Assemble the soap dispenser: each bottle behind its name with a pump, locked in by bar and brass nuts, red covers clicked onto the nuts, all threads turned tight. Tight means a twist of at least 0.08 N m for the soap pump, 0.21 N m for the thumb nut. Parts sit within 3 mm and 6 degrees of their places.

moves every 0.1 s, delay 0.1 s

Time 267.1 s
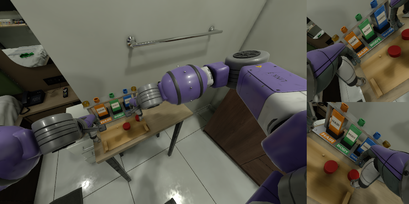C545 R480607330500600500445500584047t515516624i524577625m506578625r490540566e567541320 L441604303500600500539500408047t515484624i524422625m506422625r490460566e392551231 E471545

R500510500
hold
R500502500
hold
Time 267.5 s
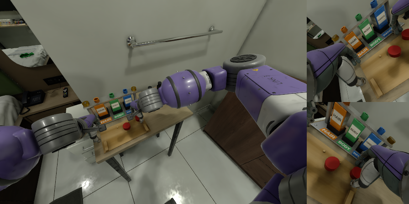C545 R481612330500600500445500583047t515516624i524577625m506578625r490540566e567543320 L441604303500600500539500408047t515484624i524422625m506422625r490460566e392551231 E471545

hold
Rt500505500i500496500m501495500
hold
Rt500505500i500495500m500495500
Rt500504500i500496500m500495500
Rt500504500i500496500m500495500
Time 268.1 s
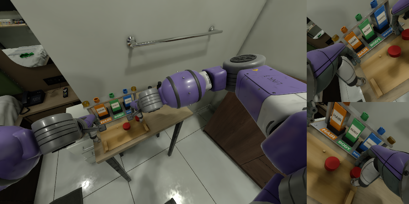C545 R481612330500600500445500583038t515520624i524573625m507574625r490540566e567543320 L441604303500600500539500408047t515484624i524422625m506422625r490460566e392551231 E471545

R500499500t500504500i500496500m500495500
R500494500t500505500i500496500m500497500e500493501
R500486500t500499500i500496501m500500499 L501500500
R500473501500501500500t500502499i500501500m500498499 L505500503
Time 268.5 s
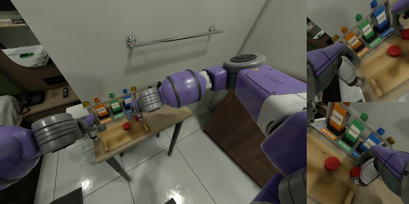C545 R480611330500600500445500583031t515523625i524569625m506570626r490540566e567542320 L441604303500600500539500408047t515484624i524422625m506422625r490460566e392551231 E471545

R499461503t501507498i499498499m500495498 L511500506
R498453507500502500500t501514497i499496498m500493498r500500497 L521500512
R497450512500503500500t501516496i499493498m500492498 L530500517500499500500
R495454520500503500500r500500497 L538500521e526505538
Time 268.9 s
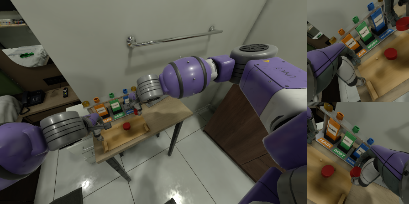C545 R480597332500600500446500584030t515524624i524568625m507569625r490540565e568535320 L445604305500600500539500408047t515484624i524422625m506422625r490460566e395552235 E471545

R493460529500503500500t501515497r500500497 L541500522e530503539
R491472538 L538500521e530503534
R490483544500502500500r500500497 L531500517500499500500e525503526
R489493543500502500500 L521500512
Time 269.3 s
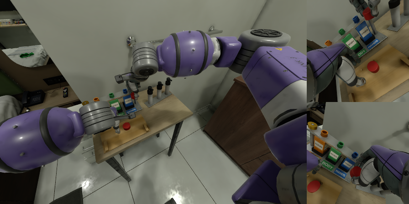C545 R477581343500600500449500586029t515525624i524568625m507569625r490541561e566528321 L461604314500600500540500408047t515484624i524422625m506422625r490460566e406554250 E471545

R490498538500502500500r500501497 L514500507
R493504526 L507499504
R497506515501501500500 L503500501
R499505506t500514497r500501498
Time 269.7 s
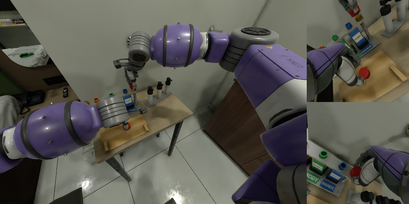C545 R474579357500600499451501587029t515525624i524568625m507569625r490541558e560527322 L467604317500600500541500409047t515484624i524422625m506422625r490460566e412554255 E471545

R500502502
hold
hold
L500504500
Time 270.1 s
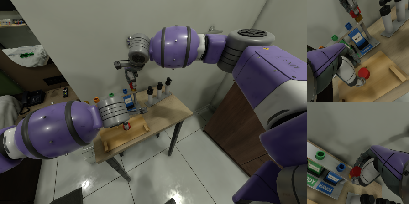C545 R473580359500600500452500588029t515525624i524568625m507569625r490542556e560528322 L467604317500600500541500409047t515484624i524422625m506422625r490460566e412554255 E471545

L500509500
L499514500
L499515500
L499513500
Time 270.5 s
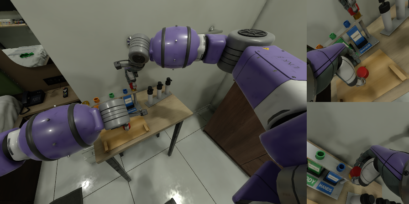C545 R474580359500600500452500588029t515525624i524568625m507569625r490542556e560528322 L467607317500600500541500409047t515484624i524422625m506422625r490460566e412556255 E471545

L501510500
hold
L500502500
hold
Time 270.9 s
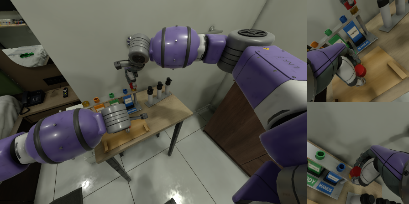C545 R474580359500600500452500588029t515525624i524568625m507569625r490542556e560528322 L467611317500600500541500409047t515484624i524422625m506422625r490460566e413559254 E471545

hold
Lt500497500i500503500m500503500
Lt500494500i500505500m500505500
hold
Lt500495500i500505500m500505500
